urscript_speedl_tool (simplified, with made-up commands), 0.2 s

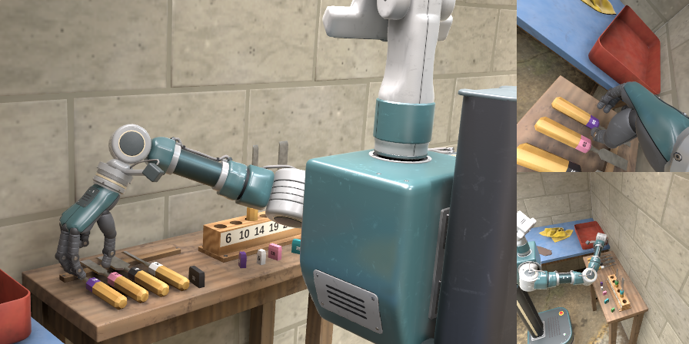R -267 450 1103, 8 99 7, -74 10 -67, 36, tips 15 21 124, 23 72 126, 6 72 125, -10 40 66, -21 39 59. Base. Camera 502, 1 24 97, 100 -5 0

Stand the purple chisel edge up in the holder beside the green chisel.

speedl(in_tool([0.002, 0.000, 0.004, 0.02, 0.01, -0.02]), a=5)
rq_move(159)
set_thumb([0.000, 0.000, 0.000])
set_index([0.000, 0.000, 0.000])
set_middle([0.000, 0.000, 0.000])
set_ring([0.000, 0.000, 0.000])
set_little([0.000, 0.000, 0.000])
set_base([0.000, 0.000, 0.00])
